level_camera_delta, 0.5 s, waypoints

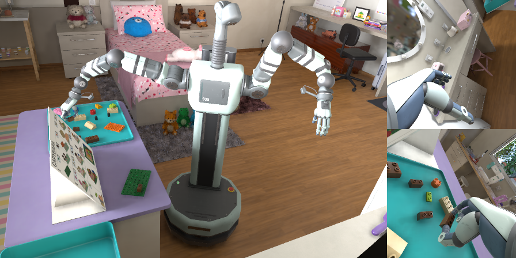R -604 846 1376, -1 100 0, -63 -1 -78, 16, tips 14 19 91, 14 58 92, 5 37 57, -8 34 51. L 575 647 1096, 0 100 0, 12 0 99, 81, tips 13 10 103, 18 -89 104, 3 -90 105, -11 -90 102. Base. Camera 1688, 3 53 85, 100 -6 0

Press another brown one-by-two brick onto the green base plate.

R624481447500485500485t500508498i501491497m500501497r500501497 L500500500500500500500 B500500500
